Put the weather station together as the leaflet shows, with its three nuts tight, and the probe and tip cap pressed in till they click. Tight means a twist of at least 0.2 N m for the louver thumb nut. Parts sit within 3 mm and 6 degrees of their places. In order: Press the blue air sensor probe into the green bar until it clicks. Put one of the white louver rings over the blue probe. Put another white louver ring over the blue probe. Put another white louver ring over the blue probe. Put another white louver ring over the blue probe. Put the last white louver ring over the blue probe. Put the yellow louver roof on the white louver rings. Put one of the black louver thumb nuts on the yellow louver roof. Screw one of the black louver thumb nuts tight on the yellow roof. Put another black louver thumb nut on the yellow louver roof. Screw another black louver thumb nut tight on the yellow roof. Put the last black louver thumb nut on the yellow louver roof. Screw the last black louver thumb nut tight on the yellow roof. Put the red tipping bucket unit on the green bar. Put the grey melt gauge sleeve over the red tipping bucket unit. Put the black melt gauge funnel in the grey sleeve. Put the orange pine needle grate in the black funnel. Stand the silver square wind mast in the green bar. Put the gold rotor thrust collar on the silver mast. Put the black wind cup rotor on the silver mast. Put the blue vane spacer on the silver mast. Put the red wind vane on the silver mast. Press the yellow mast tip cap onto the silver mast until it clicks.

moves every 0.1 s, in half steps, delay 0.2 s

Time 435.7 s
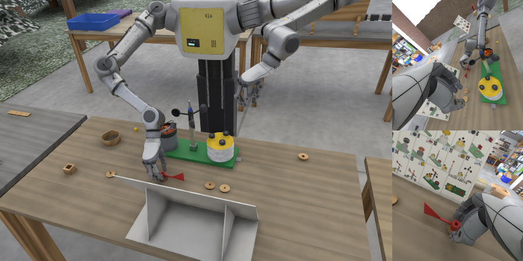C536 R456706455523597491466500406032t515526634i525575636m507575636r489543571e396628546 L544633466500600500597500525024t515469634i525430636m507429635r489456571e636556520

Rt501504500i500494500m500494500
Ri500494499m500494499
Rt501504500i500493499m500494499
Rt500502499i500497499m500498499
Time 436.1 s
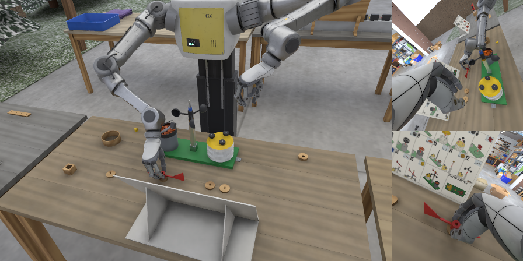C536 R456706455523597491466500406018t516532634i526566636m507567636r489543571e396628546 L544633466500600500597500525024t515469634i525430636m507429635r489456571e636556520

Rt501507498i499496499m500497499r500500498
Rt501509497i499496498m500497498r500500497
Rt501509498i499495499m500495498r500500497
Rt501509498i499495498r500500497
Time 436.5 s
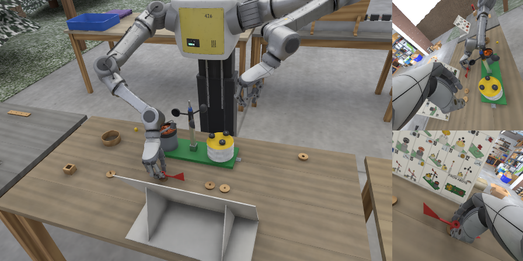C536 R456706455523597491466500406015t516533634i526564636m507565636r489543571e396628546 L543633466500600500597500525024t515469634i525430636m507429635r489456571e636556520

Rt501508498i499494498r500500497
Rt501508498r500500497
hold
R499494504t501508498r500501497
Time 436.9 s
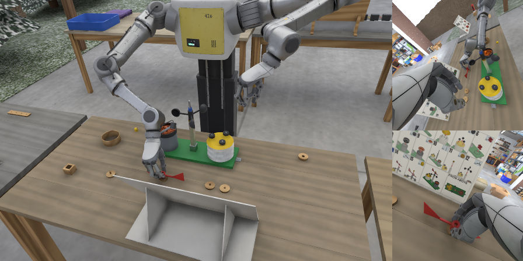C536 R456706455523597491466500406014t516534634i526564636m507565635r489543566e396628546 L544633466500600500597500525024t515469634i525430636m507429635r489456571e636556520

R499482504
R499474502e496480492
R499470502t501508498r500501498
R499468502
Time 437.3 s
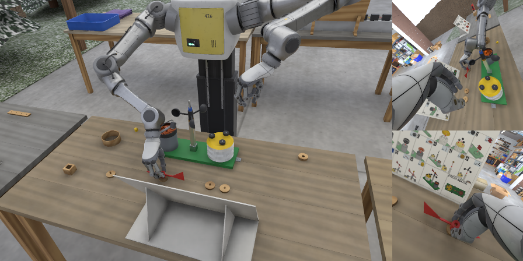C536 R456705455523597491466500406014t516534634i526564636m507565636r489544563e396627546 L544633466500600500597500525024t515469634i525430636m507429635r489456571e636556520

R499466504
R499458504r500502499
R499444502e490460491
R499424502
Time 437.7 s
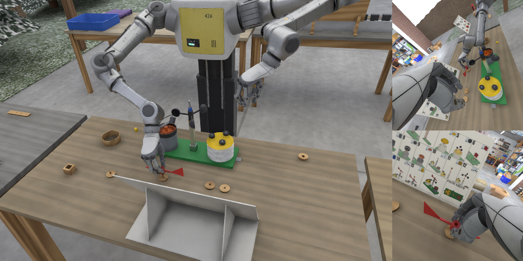C536 R456698455523597491466499406014t516534634i526564635m507564635r489545561e394623546 L544633466500600500597500525024t515469634i525430636m507429635r489456571e636556520

R501404504
R501390504e484428491
R503384505e486422491
R504384508e487418494
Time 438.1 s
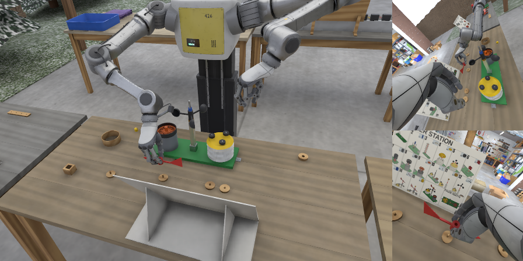C536 R456684455523597491466499406014t516534634i526564635m507564635r489547560e390613545 L544633466500600500597500525024t515469634i525430636m507429635r489456571e636556520

R505384510502498501500e491420495
R506384513e495424496
R510382514e496424499
R515390519e497426501
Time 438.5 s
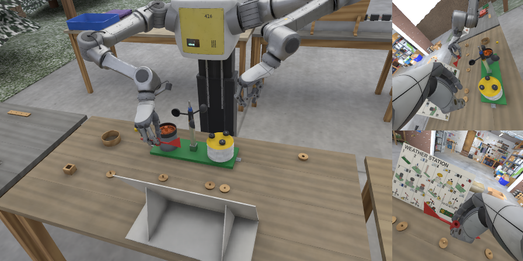C536 R457660456523597491466499406014t516534634i526564635m507564635r489547560e387597544 L544633466500600500597500525024t515469634i525430636m507429635r489456571e636556520

R519398525500498500500e499434504
R524418531e504446501
R528442536
R535468547
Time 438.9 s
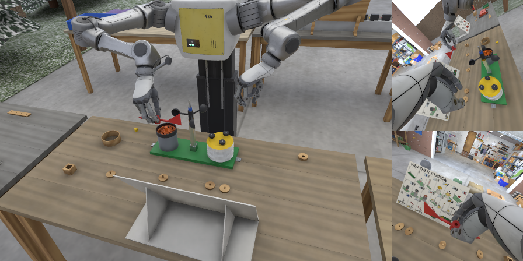C536 R460637460523597491467499406014t516534634i526564635m507564635r489547560e386582545 L544633466500600500597500525024t515469634i525430636m507429635r489456571e636556520

R547482562
R560490574
R567492585e523490480
R570494588e529486476
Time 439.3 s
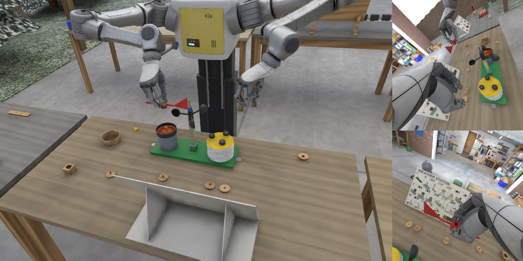C536 R468629469523597491467499406014t516534634i526564635m507564635r489547560e387576544 L543633466500600500597500525024t515469634i525430636m507429635r489456571e636556520

R569498585502498501500e535494471
R560514574e533506471
R542530553e527518475
R522538530
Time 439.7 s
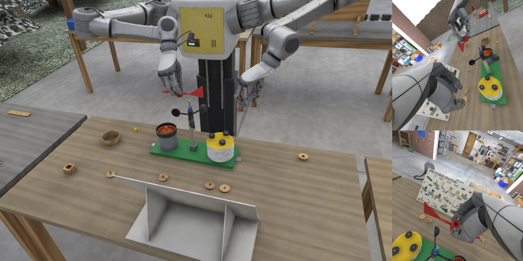C536 R482628486523597491467499406014t516534634i526564635m507564635r489547560e393575540 L544633466500600500597500525024t515469634i525430636m507429635r489456571e636556520

R508534513
R502522507
hold
R499500504
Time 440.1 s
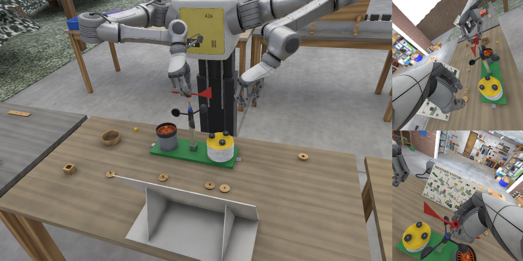C536 R488635493522597492467499405014t516534634i526564635m507564635r489547560e397579536 L544633466500600500597500525024t515469634i525430636m507429635r489456571e636556520

hold
hold
R497506501500498500500
R497512501
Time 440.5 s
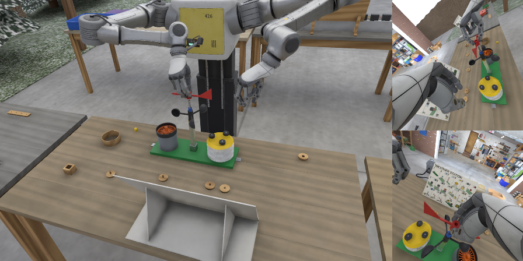C536 R488636494523597492468500405014t516534634i526564635m507564635r489547560e397580536 L544633466500600500597500525024t515469634i525430636m507429635r489456571e636556520

R497512501
R499510504
R499510504
R499510504
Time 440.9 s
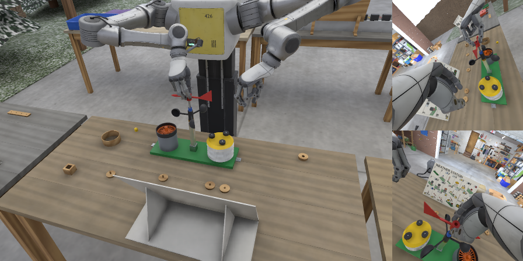C536 R488638493522597492468500405014t516534634i526564635m507564635r489547560e397582536 L543633466500600500597500525024t515469634i525430636m507429635r489456571e636556520

R499518502
R499526502
R499530504
R499526504e499514497
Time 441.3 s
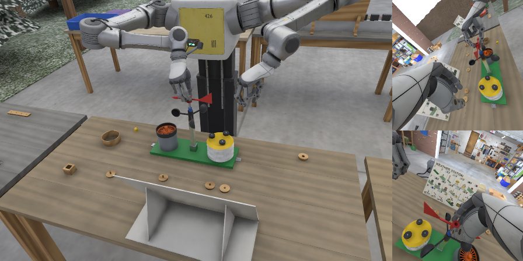C536 R488641493522597492468500405014t516534634i526564635m507564635r489547560e397584535 L544633466500600500597500525024t515469634i525430636m507429635r489456571e636556520

R499518504e501510498
R499510504
R499504504
hold
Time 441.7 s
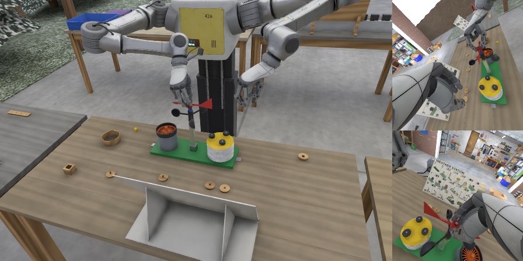C536 R488647493522597492468500405014t516534634i526564635m507564635r489547560e397588535 L543633466500600500597500525024t515469634i525430636m507429635r489456571e636556520

R497500501
hold
hold
Rt502507498i499496499m500497499
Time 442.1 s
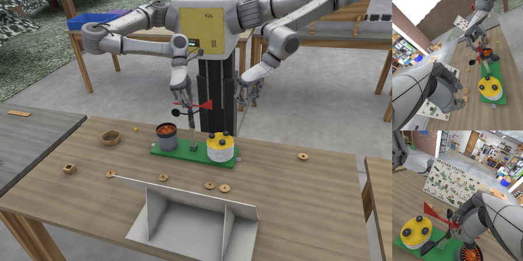C536 R488648494523597492468500405014t516534634i526564635m507564635r489547560e397589535 L544633466500600500597500525024t515469634i525430636m507429635r489456571e636556520

Rt501502500i500499500m500499500
Rt500499500i500501500m500501500
hold
Ri500501500m500501500
Rt500499500i500501500m500501500
Rt500497500i500503500m500503500
Rt499493500i500508500m500508500r500498503
Rt499495500r500497507
Rt500498500r500497507
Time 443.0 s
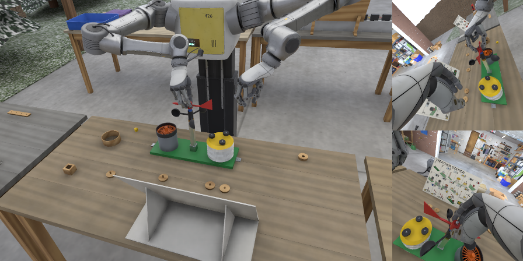C536 R488648493523597492468500405019t515531634i526566636m507566636r489547560e397589535 L544633466500600500597500525024t515469634i525430636m507429635r489456571e636556520

Rt500501500i499501500r500499506
Rr500500504
R499496504r500500503
R499482504
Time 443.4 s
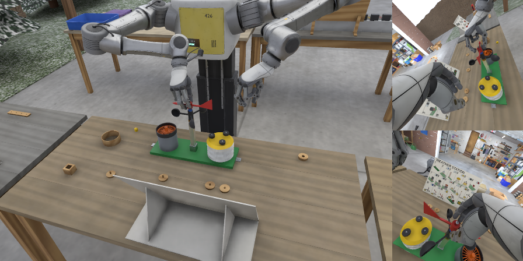C536 R488648493523597492468500405031t515526634i526574636m507574636r489544568e397589535 L544633466500600500597500525024t515469634i525430636m507429635r489456571e636556520

R499464504
R499450504
R499444504t500501500
R497450501499498502500e499460504
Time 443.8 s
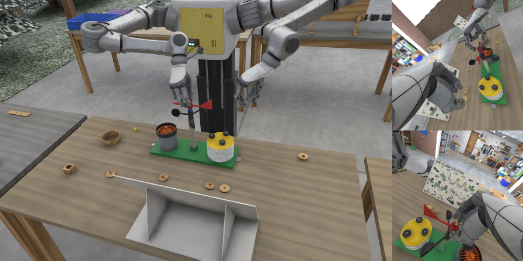C536 R488644493523597492468500405030t515527634i525573636m507574636r489544571e397587535 L544633466500600500597500525024t515469634i525430636m507429635r489456571e636556520

R492458499499494502500e488464511
R471464493499486502500e467472529
R445466487499478502500e445474552
R419470478499472502500
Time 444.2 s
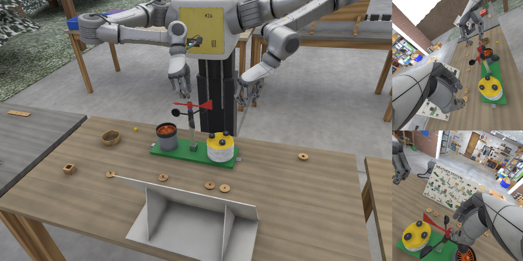C536 R488634493522597492470499405029t515528634i525573636m507574636r489544571e396579537 L544633466500600500597500525024t515469634i525430636m507429635r489456571e636556520

R401478474501466503500
R392486469501464504500
R392492469499464504500
R392496469499464504500e449482578
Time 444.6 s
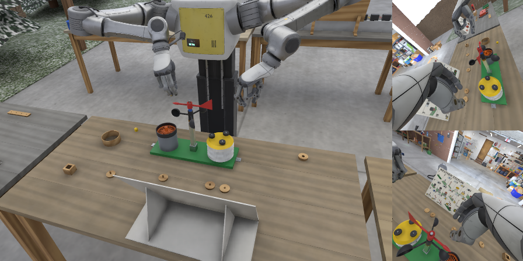C536 R473629489521598497490499401029t515528634i525573636m507574636r489544571e382574551 L543633466500600500597500525024t515469634i525430636m507429635r489456571e636556520

R391496473499464502500e463476570
R390496483497464503500e468478565
R390498496497464503500
R396498517497464503500
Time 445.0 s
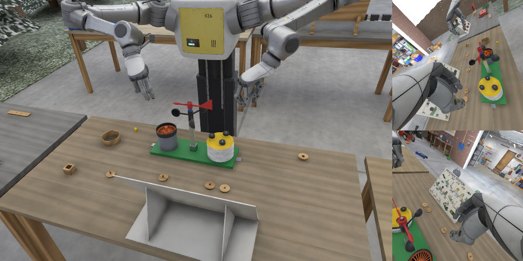C536 R450628482518598502516499401029t515528634i525573636m507574636r489544571e371570567 L543633466500600500597500525024t515469634i525430636m507429635r489456571e636556520

R406498537499466504500
R421498561498466506500
R436498582498466506500
R455498599499464504500
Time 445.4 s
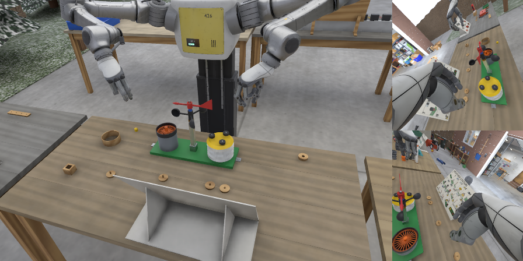C536 R428628484515599505541498409029t515528634i525573636m507574636r489544571e365566581 L543633466500600500597500525024t515469634i525430636m507429635r489456571e636556520

R469500608501462504500
R483506612501462504500
R489514612499462504500e496492572
R493532607499462504500
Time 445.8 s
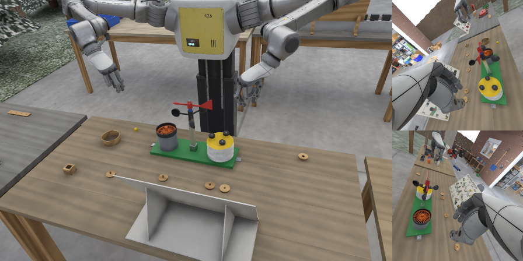C536 R417628503511599505563497422029t515528634i525573636m507574636r489544571e361566599 L543633467500600500597500525024t515469634i525430636m507429635r489456571e636556520

R493552599501462504500
R493572586501460503500
R495586574501460503500
R496598558499462502500
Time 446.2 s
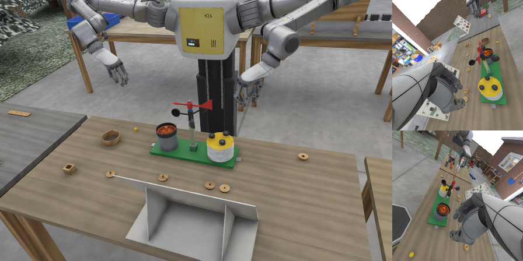C536 R415634525507600505581498441029t515528634i525573636m507574636r489544571e360565615 L543633467500600500597500525024t515469634i525430636m507429635r489456571e636556520

R499604548499462504500
R498606537497462503500e492542466
R499606529497462503500e493546458
R501608523497462501500e493554456
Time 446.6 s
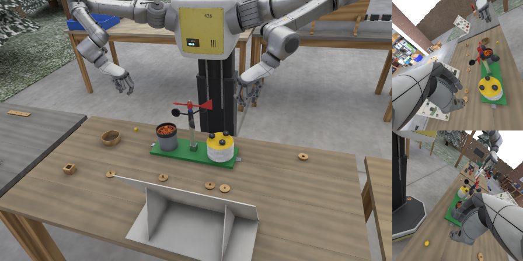C536 R413654537504600505594498466029t515528634i525573636m507574636r489544571e359571616 L543633466500600500597500525024t515469634i525430636m507429635r489456571e636556520

R500608519497464501500e496562454
R499604515495466503500e499564451 Le496496494
R501596511495466503500e500562454
R502580507496472501500e506554456
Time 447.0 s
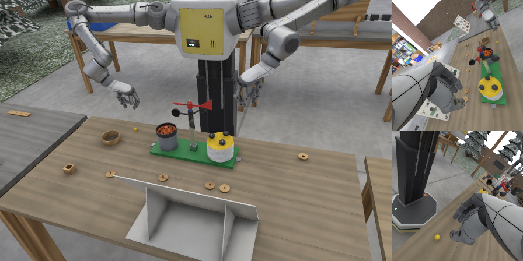C536 R413677542502600504600498493029t515528634i525573636m507574636r489544571e357583607 L543633466500600500597500525024t515469634i525430636m507429635r489456571e636556520

R503564505497478501500
R501544503497484501500
R501532504497490501500
R499516502497494501500
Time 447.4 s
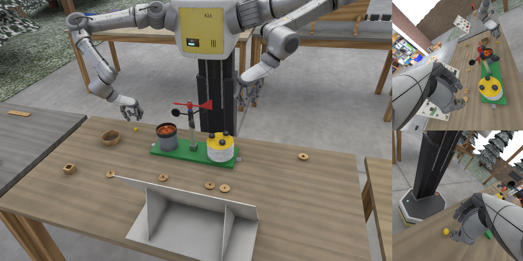C536 R413695543501600501599499514029t515528634i525573636m507574636r489544571e358594599 L543633466500600500597500525024t515469634i525430636m507429635r489456571e636555520

hold
hold
hold
hold
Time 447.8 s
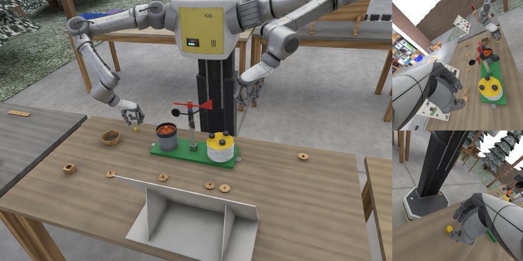C536 R413700543501600500598499519029t515528634i525573636m507574636r489544571e358597597 L543633466500600500597500525024t515469634i525430636m507429635r489456571e636555520

R501500503
R503500503
hold
R502498501
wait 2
R499514502
R500530500500502500500
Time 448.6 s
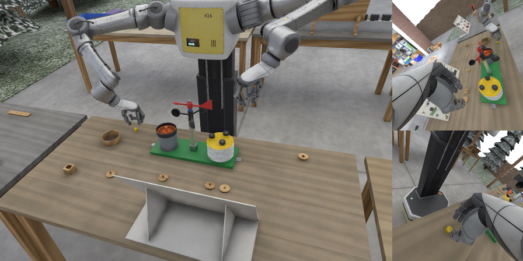C536 R413700543500600500598499519029t515528634i525573636m507574636r489544571e358597597 L543633466500600500597500525024t515469634i525430636m507429635r489456571e636555520

R500538500
R498536499
R499528502
R501518503499500502500
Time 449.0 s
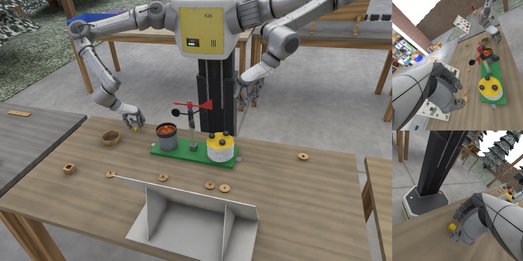C536 R413706543501600501598499518029t515528634i525573636m507574636r489544571e359601596 L543633466500600500597500525024t515469634i525430636m507429635r489456571e636555520

R501508503
hold
hold
Rt500502500i500498500m500498500
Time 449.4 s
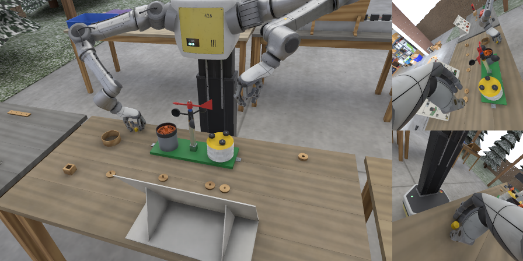C536 R413710543500600501598500518029t515528634i525573636m507574636r489544571e360604595 L543633466500600500597500525024t515469634i525430636m507429635r489456571e636555520

Rt501505500i500494500m500494500
hold
Rt501504500i500494500m500494500
Rt501504500i500494500m500494500
Ri500494500m500494500
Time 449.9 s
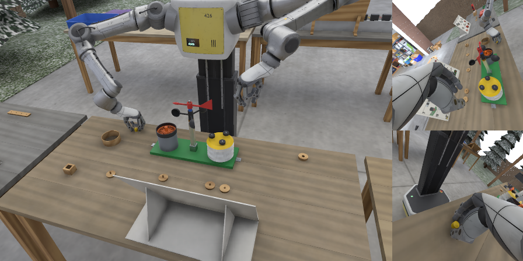C536 R413710543500600500598500518019t516533634i525568636m507568636r489544571e360604595 L543633466500600500597500525024t515469634i525430636m507429635r489456571e636555520

Rt501504500i500494499m500494499
Rt500501499i500498499m500498499
Rt501506498i500498499m500498498r500500499
Rt501510497i499497499m499497498r500500497
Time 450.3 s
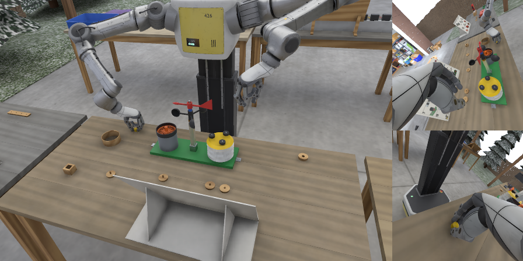C536 R413710543500600500598500518012t516534635i526562636m507562636r489544571e360604595 L543633466500600500597500525024t515469634i525430636m507429635r489456571e636555520

Rt501510498
Rt501508498i499496499r500500497
Rt500507498i499495498r500500497
Rt500507498r500500497
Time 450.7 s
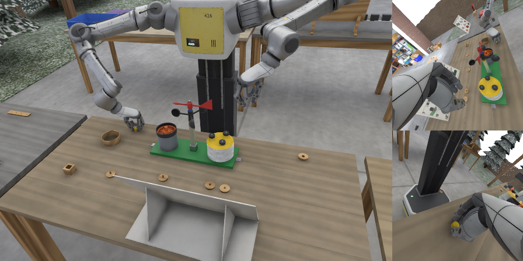C536 R413710543500600500598500518010t516536634i526563636m506563635r489544568e360604595 L543633466500600500597500525024t515469634i525430636m507429635r489456571e636555520

Rt500507498r500500497
R502496501
R502480501500498500500t500507498r500501497
R506462502500496500500t500507498e497474497
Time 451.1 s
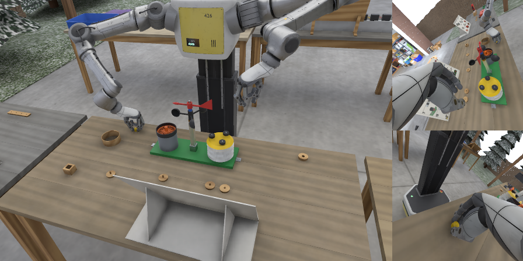C536 R413710543500600500598500518010t516536634i526563635m506563635r489544564e360604595 L543633466500600500597500525024t515469634i525430636m507429635r489456571e636555520

R523442499500488500500t500507498r500501498
R545430498500482500500t500507498r500501498
R568424497500476500500t500507498
R583424496500474500500t500507498r500502499
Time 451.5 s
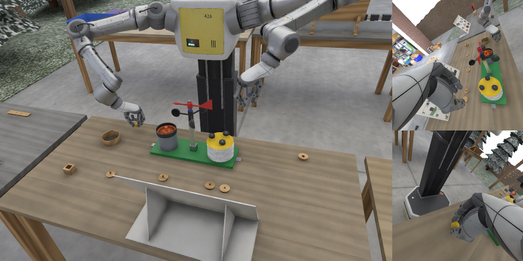C536 R416701543500600500597500524010t516536634i526562635m506562635r489545561e359599595 L543633467500600500597500525024t515469634i525430636m507429635r489456571e636556520

R590428494503472499500t500508498
R590432494503472499500t500508498e521484429
R593432492501472498500t500507498e528482421
R592432488500474500500t500507498
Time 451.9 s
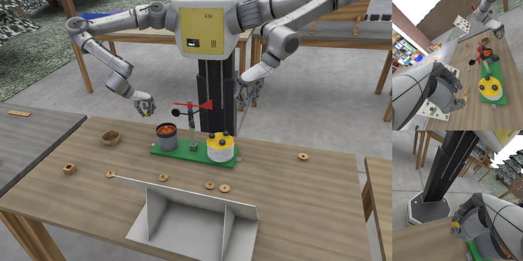C536 R433685542500600501591500542010t516536634i526562635m506562635r489547560e361595587 L543633466500600500597500525024t515469634i525430636m507429635r489456571e636556520

R590432481502474501500t499507498
R586430473503472499500t499508498
R583430464501472498500t499508498
R577430456501474498500t499508498e564476405
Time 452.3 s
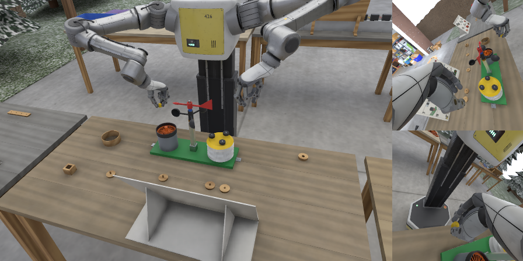C536 R452671538499600501580501559010t516536634i526562635m506562635r489547560e368591570 L543633466500600500597500525024t515469634i525430636m507429635r489456571e636556520

R570430447501474498500t499507498e568472413
R564430439500474500500t499507498e573474418
R558432432500472500500t499508498e580476421
R551432426500472500500t499508498e582478428
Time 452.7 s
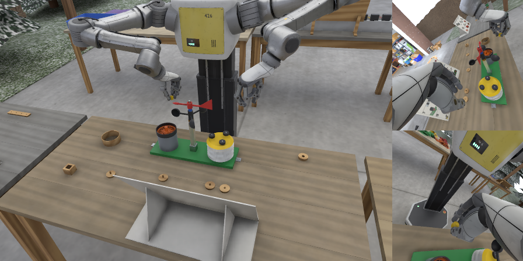C536 R468656527500600501567500574010t516536634i526562635m506562635r489547560e380586551 L544633466500600500597500525024t515469634i525430636m507429635r489456571e636555520

R547434421500474500500t499508498e584476435
R545438420500474500500t499508498e589480439
R542444421500474500500t499508498e591480445
R539454424498476499500t499508498
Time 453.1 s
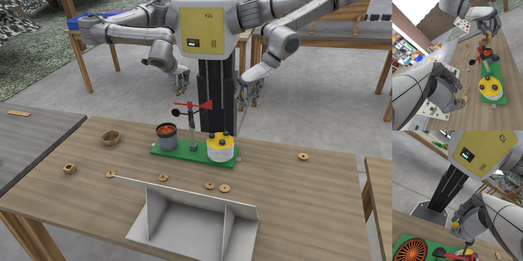C536 R479642511499600501551499586010t516536634i526562635m506562635r489547560e397580536 L544633466500600500597500525024t515469634i525430636m507429635r489456571e636556520

R533476437497480501500t499508497m501497499
R524498453497484501500t499508497
R510514476t499508497
R500520494497496501500t498507498
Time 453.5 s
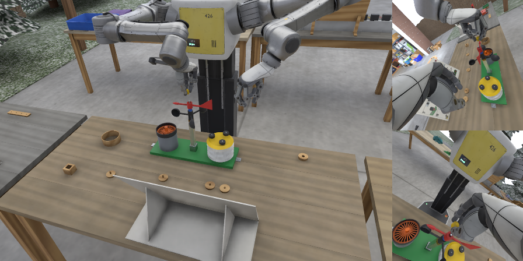C536 R488635496499600502536499593010t516536634i526562635m507563635r489547560e415578526 L544633466500600500597500525024t515469634i525430636m507429635r489456571e636556520

R497514503t498507498
R499504504t498508498
Rt499508498
R499500502t499508498
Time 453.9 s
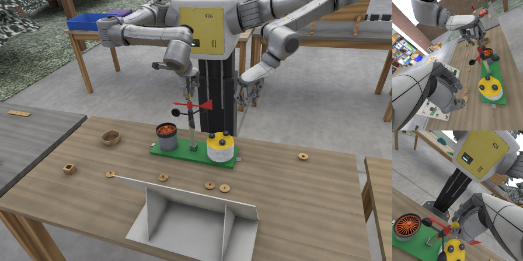C536 R488638493499600501533499594010t516536634i526562635m507563635r489547560e420580524 L543633466500600500597500525024t515469634i525430636m507429635r489456571e636556520

Rt499508498
Rt498508498
R496498505t499508498
R494498504t499508498
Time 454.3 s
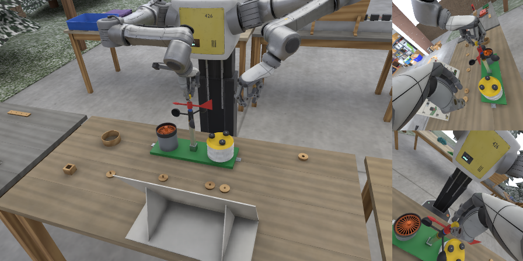C536 R489638493499600501533500594010t516536634i526562635m507563635r489547560e420580523 L544633466500600500597500525024t515469634i525430636m507429635r489456571e636556520

Rt499508498
Rt499508498
Rt499508498
R499500504t499508498
R499502504t499514496i499493498m499495498r500499501
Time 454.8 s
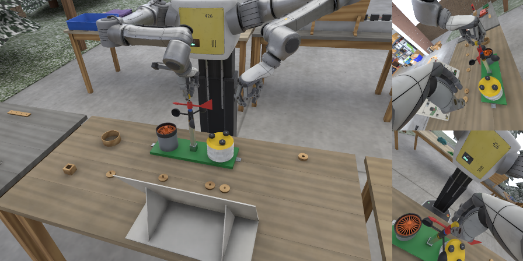C536 R488638493499600501533500594010t516536634i526562635m507563635r489547560e419580524 L544633466500600500597500525024t515469634i525430636m507429635r489456571e636556520

R500506506499500497500t500521492i498489496m499491496
R502510507497500495500t500521492m499490496
R501510504t500521492i497487496m499489496
R499510502t500521492r499501499
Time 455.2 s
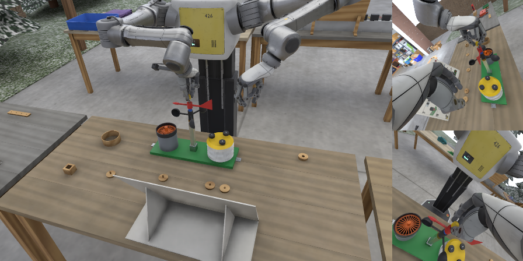C536 R488639494500600500533500594009t516538634i526562635m507562635r489546561e419581524 L544633466500600500597500525024t515469634i525430636m507429635r489456571e636556520

R499510502t500521492i497487495
R499508504t500521492m500490495e505504497
R499508504t500521492e505504497
R499508504t500521492e505506497
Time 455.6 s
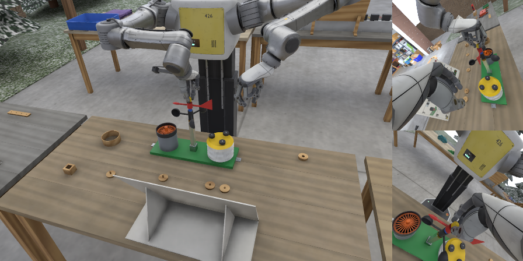C536 R489642493501600500533500594008t516537634i525562636m506562636r488547560e418583524 L544633466500600500597500525024t515469634i525430636m507429635r489456571e636556520

R499508504t500521492e505508497
R497510503t500522492e505504497
R497512503t500522492e505506497
Rt500522492m500491496e503512499
